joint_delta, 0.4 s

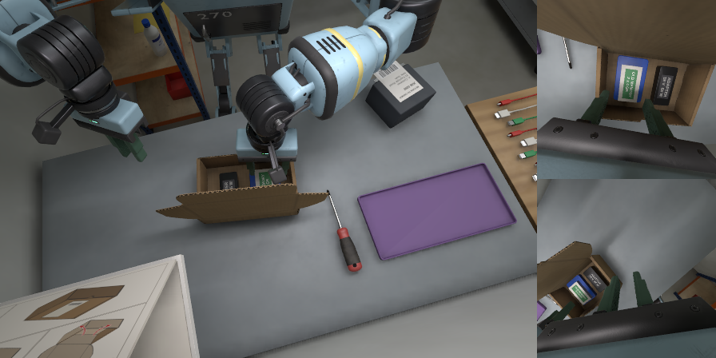R joints 149 38 -97 96 -79 92 -98, 554 -199 215, 23 -3 -97, -42 -90 -7, 24. L joints 136 17 -96 81 99 -86 58, 579 56 120, 12 -3 -99, -9 -100 2, 59. Torso joints 352. Base. Camera 801 62 703, -32 -1 -95, 8 100 -4

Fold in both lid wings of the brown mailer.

R523381484267585569688500 L522595573531533456159500 B500500500
